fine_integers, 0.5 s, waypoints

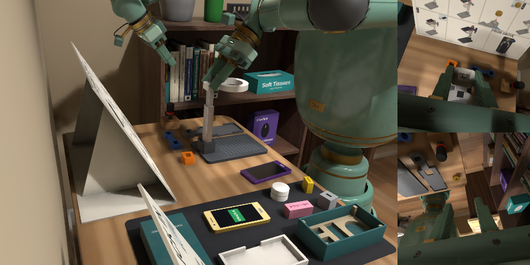R 484 -294 204, -60 1 -80, -1 -100 0, 36. L 459 -64 200, 64 -1 -77, 0 -100 1, 34. Base. Camera 837 647 432, -40 -81 -42, -90 42 5
48411,-29446,20416,-29759,153,9887,3644,45852,-6381,19972,29471,-33,10668,3355,0,0,0

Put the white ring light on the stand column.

48407,-29430,20424,-29760,154,9889,3644,45950,-6354,18752,29465,-40,10665,2206,2,-8,-3
